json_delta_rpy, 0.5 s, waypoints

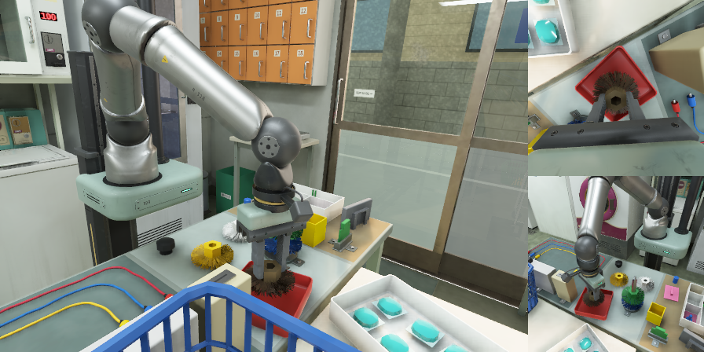R 614 -76 76, 0 0 -100, -37 -93 0, 35. Camera 891 -463 399, -58 75 -31, 78 62 4

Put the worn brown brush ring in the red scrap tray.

{"arm": {"position": {"x": 0.0, "y": 0.4, "z": -34.0}, "grip": 0.00}}
